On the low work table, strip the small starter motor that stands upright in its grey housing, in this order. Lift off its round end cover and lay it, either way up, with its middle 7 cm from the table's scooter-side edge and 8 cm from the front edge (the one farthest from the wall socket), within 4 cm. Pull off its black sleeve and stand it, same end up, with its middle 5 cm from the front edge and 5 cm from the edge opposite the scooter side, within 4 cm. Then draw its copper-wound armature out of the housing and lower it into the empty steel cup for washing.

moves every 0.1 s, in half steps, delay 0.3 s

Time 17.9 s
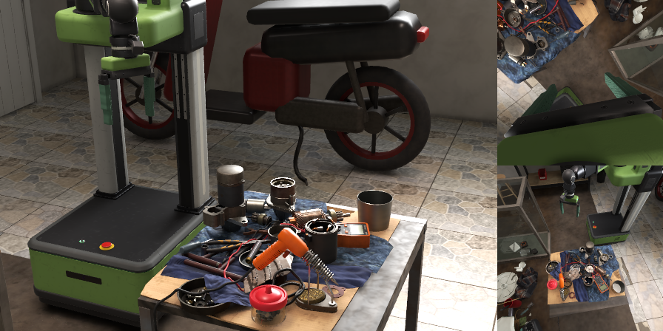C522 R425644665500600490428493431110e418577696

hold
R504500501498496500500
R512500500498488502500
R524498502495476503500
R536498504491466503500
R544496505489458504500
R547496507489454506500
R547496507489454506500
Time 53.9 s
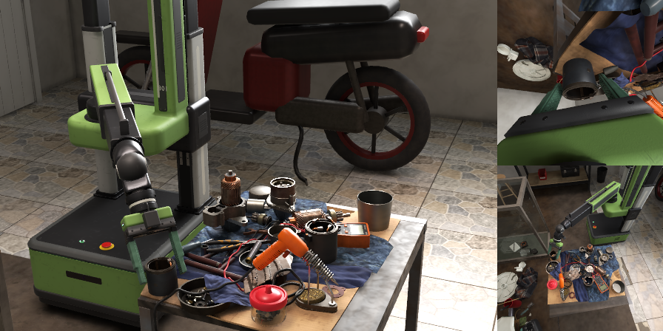C522 R448715598529576443589500546083e422663661

R498432500e497444506
R498428500e495442507
R500430500e497442506
R500434500e500442502
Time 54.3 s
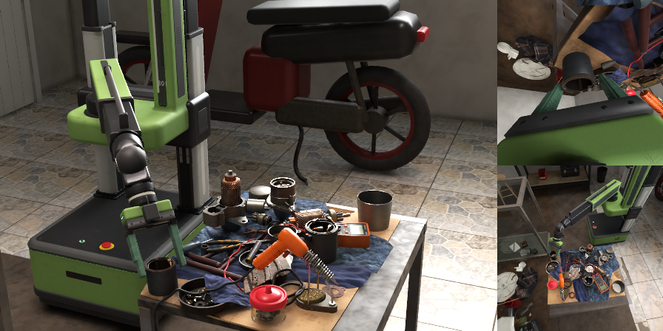C522 R448708598529576442589500546083e422657661

R500440500e500442498
R500450500e503444492
R500468500
hold
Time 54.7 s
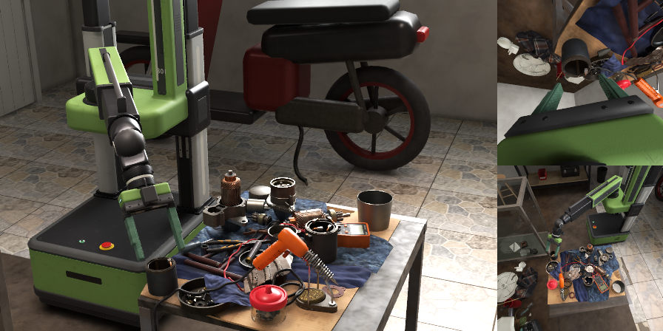C522 R448697598530575441589500546083e422647662

hold
hold
hold
R509500520500494500500
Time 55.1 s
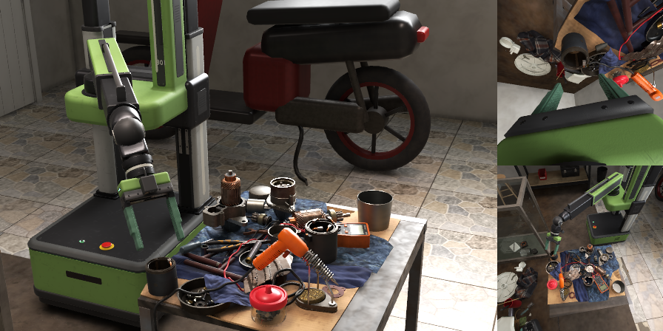C522 R448693598529576443589500546083e422642661

R518500543500488500500
R531500576502478500500
R537500601502472500500
R540502618502466500500
R541502626502464500500
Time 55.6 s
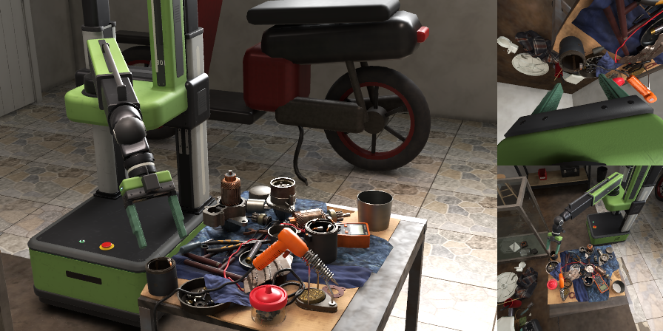C522 R451693604532576444586500551083e423642666

R539502628502464500500
R534504629502464502500
R530504630502466502500
R528504632504466503500
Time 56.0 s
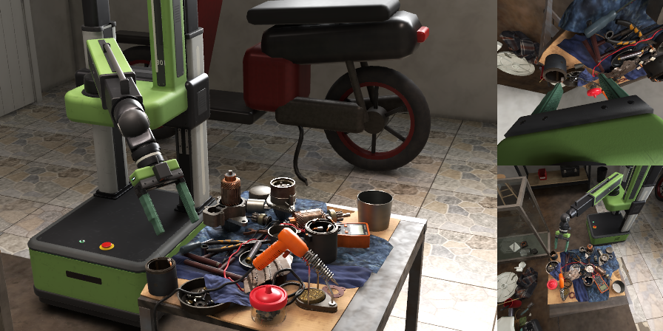C522 R458694624542577452575500566083e422642680

R526502632504466501500
R522502633504464501500
R518502632502464500500
R514502632502464502500
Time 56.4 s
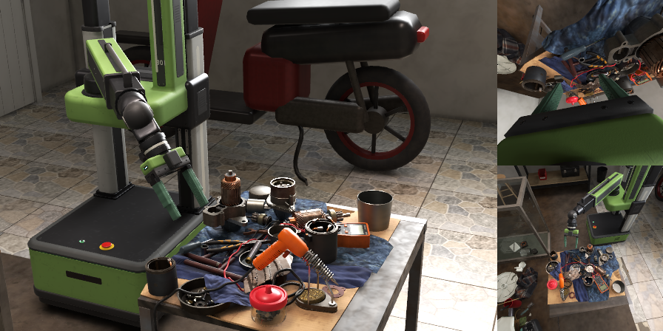C522 R463694646550578462561500580083e421642695

R509502621502468502500
R506502606502472502500
R503502582502478500500
R501502559502484500500
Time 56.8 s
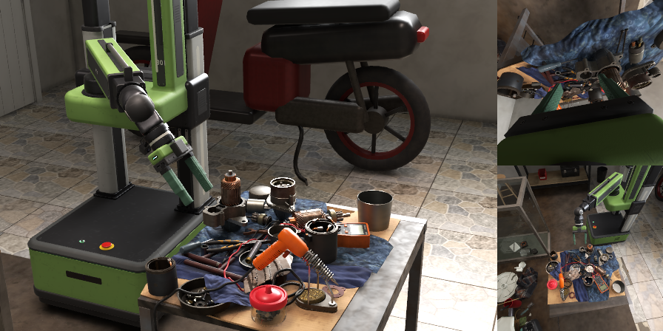C522 R466694668556578472543501590083e420642710

R500500536502490500500
R501500520
hold
hold
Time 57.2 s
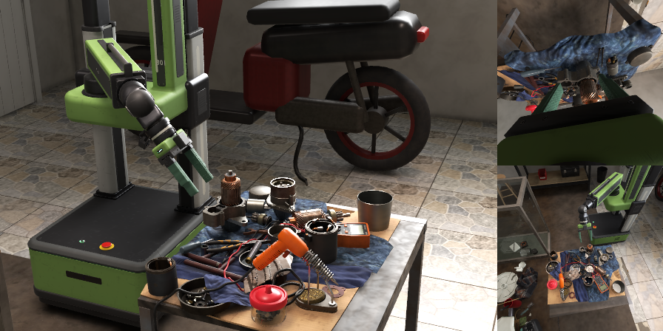C522 R466695679558578479534500594083e418642717

R500500500
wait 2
R517504493502500502500
R537506486501500504500
R558510479503500507500
R568510476503500509500
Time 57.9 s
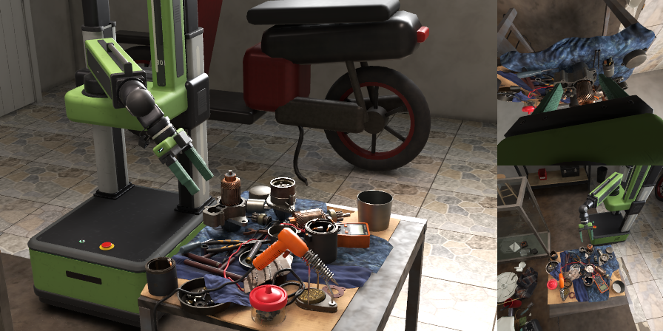C522 R466695680558579480533500594083e419642717

R568510476503500509500
R564508482501500506500
R555508486501500506500
R546506489
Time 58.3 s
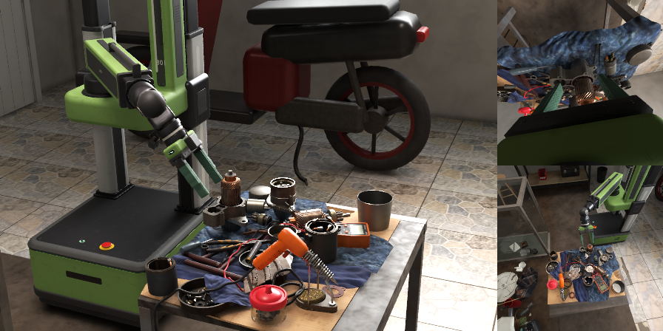C522 R476696677555581481533500594083e430642712

R536504491
R525504494500500502500
R515502496
hold
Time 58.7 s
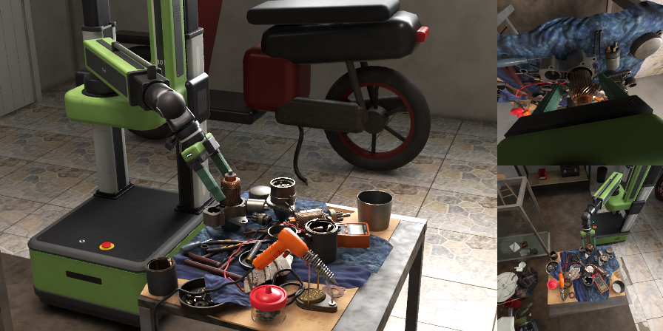C522 R485698674552583482533500594083e439642708

hold
R500500500500500500460
R500500500500500500460
R500500500500500500460
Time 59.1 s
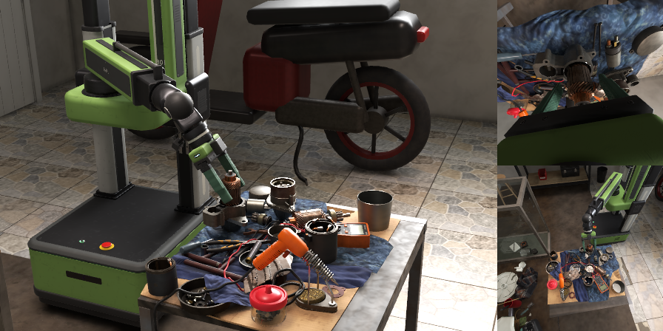C522 R487698674551584482533500594083e441642708

R500500500500500500460
R500500500500500498460
R500500500500500498490
R500500500500500500490
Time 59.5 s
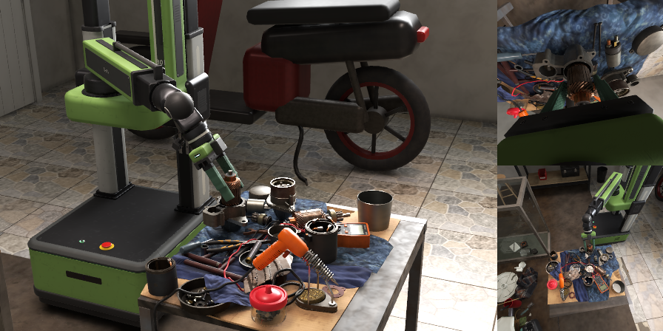C522 R487698674551584482533500594051e441642708

R500500500500500500490
hold
hold
hold
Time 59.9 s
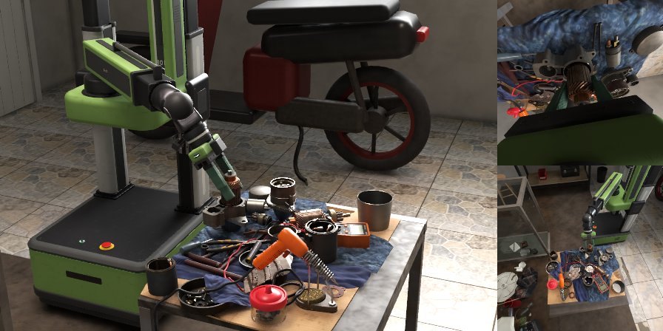C522 R487698674552584481533501594050e441642708

hold
R500496500
R500484500e500482498
R502466500e500466498
R500444500e496452499
R500430500e492444501
R498424500e488442502
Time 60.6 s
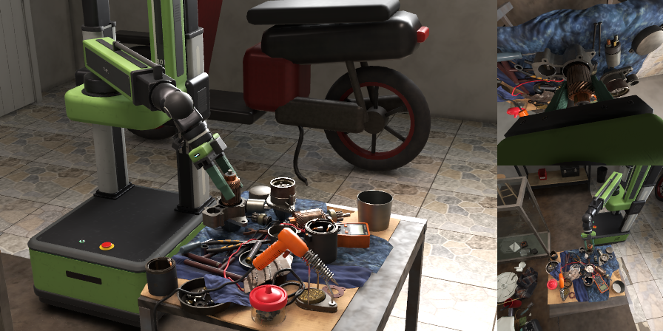C522 R487696674552584482533500594050e441640708

R498426502e490442502
R498428500e494442501
R498434500e498442500
R498446500e507442495
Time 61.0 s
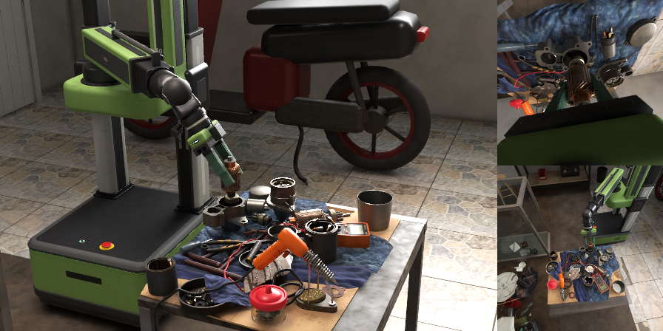C522 R487686674553582481533500594050e440630708

R500464502
R500480502
hold
hold
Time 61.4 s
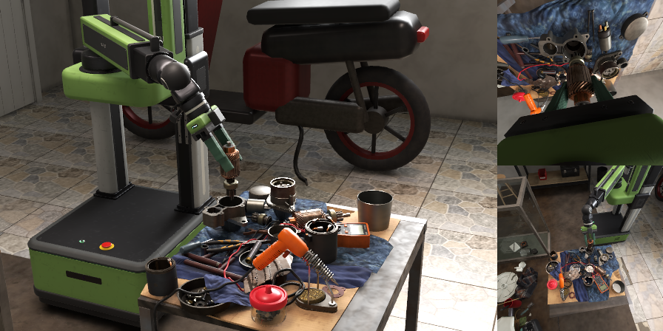C522 R487677674552583482533500594050e440621708

R521496495500500498500
R550492492499502496500
R589486486497504491500
R616482484496506489500
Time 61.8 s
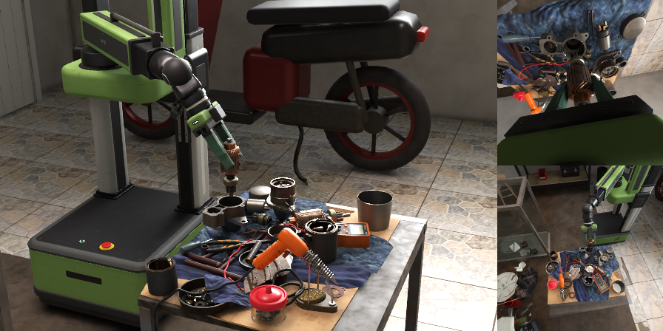C522 R488676674552584482533500594050e441620708

R634480485496508487500
R642478488496508487500
R645476492494508485500
R646476497494508485500
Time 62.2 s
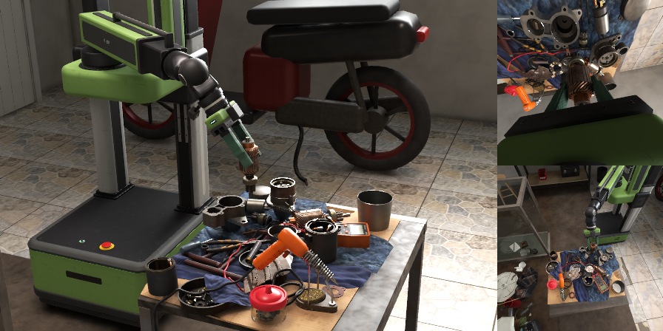C522 R505674671555581479536500593050e454620706

R646476501494508485500
R645476505494508487500
R644474510494508487500
R643474514494508487500
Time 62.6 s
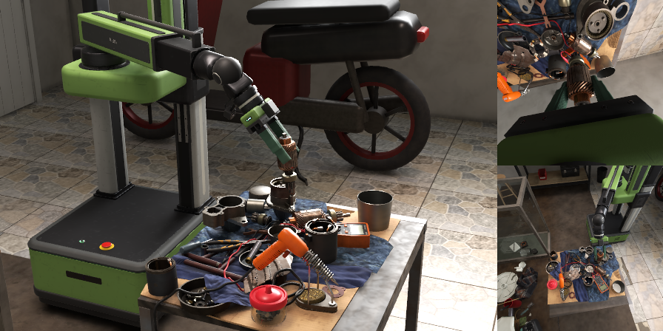C522 R529671670560576474540500592050e473620707

R643472520494508487500
R640472522494508487500
R630474524494506487500
R611478526494506489500
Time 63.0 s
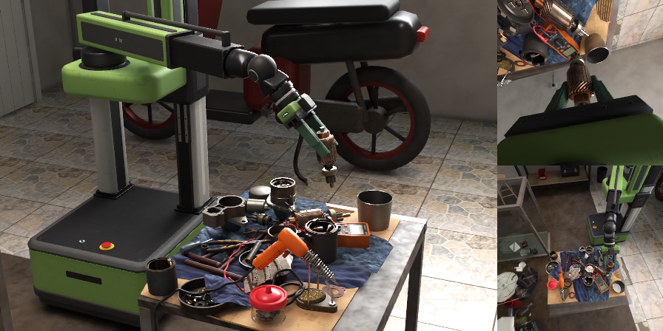C522 R554667671564570468545500590050e493620710

R586482522495504491500
R560486518497504491500
R535490510
R519494507
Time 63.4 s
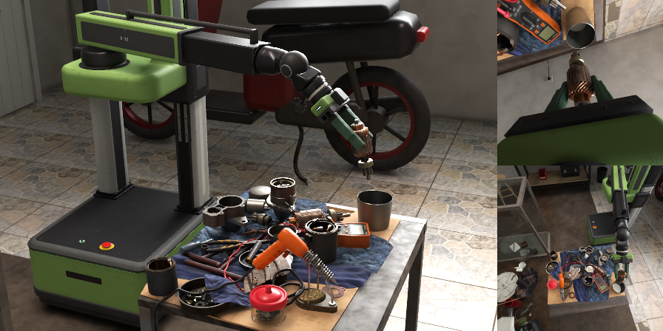C522 R574664675566566464548500588050e510620715

hold
R504496503
hold
hold
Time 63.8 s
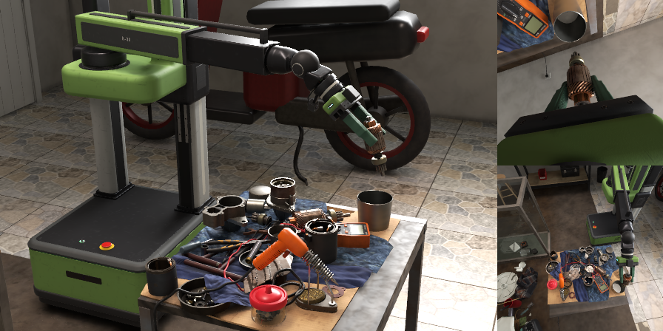C522 R579663676567564463549499587050e513620716

hold
R498498500
R498504500e498508502
R498516500e498522502
R498534500e498536502
R498550500e500548500
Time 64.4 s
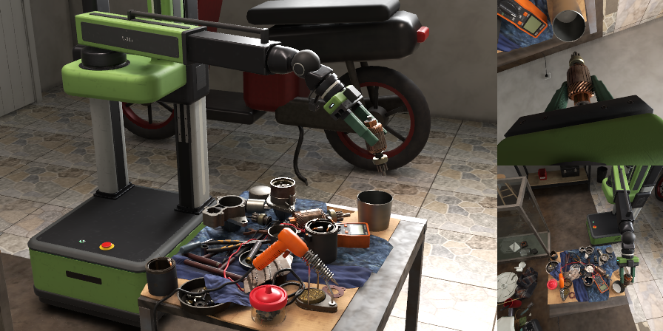C522 R579663676567564463549499587050e514620716

R498564500e504556499
R498566502e504558499
R498562502498500498500e502558500
R498560502e500558502
